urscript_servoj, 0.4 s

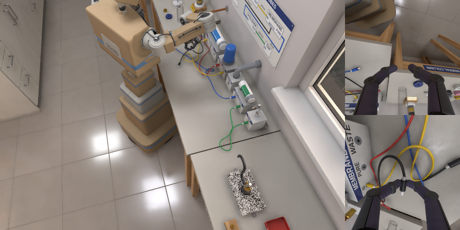R joints 102 25 -116 117 -64 -18 21, 398 -179 90, 30 6 -95, -89 38 -26, 7, tips 0 -10 144, 0 14 145. L joints 125 28 -138 144 -50 -23 88, 317 244 125, 31 -4 -95, 25 97 4, 24, tips 0 21 146, 0 -19 146. Torso joints 500. Base. Camera -566 -1097 1328, 32 42 -85, 73 -69 -6
servoj([1.7840, 0.4331, -2.0163, 2.0453, -1.1084, -0.3118, 0.3720]) # right
rq_move(241) # right
set_thumb([0.000, -0.010, 0.144]) # right
set_index([0.000, 0.014, 0.145]) # right
servoj([2.1753, 0.4824, -2.4101, 2.5217, -0.8788, -0.4084, 1.5284]) # left
rq_move(207) # left
set_thumb([0.000, 0.021, 0.146]) # left
set_index([0.000, -0.019, 0.146]) # left
set_torso([0.500])
set_base([0.000, 0.000, 0.0000])

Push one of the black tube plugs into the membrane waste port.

servoj([1.7466, 0.5523, -1.9726, 1.9848, -1.1506, -0.2509, 0.7669]) # right
rq_move(255) # right
set_thumb([0.000, 0.021, 0.124]) # right
set_index([0.000, -0.033, 0.110]) # right
rq_move(206) # left
set_index([0.000, -0.020, 0.146]) # left
set_base([0.000, 0.000, -0.0003])
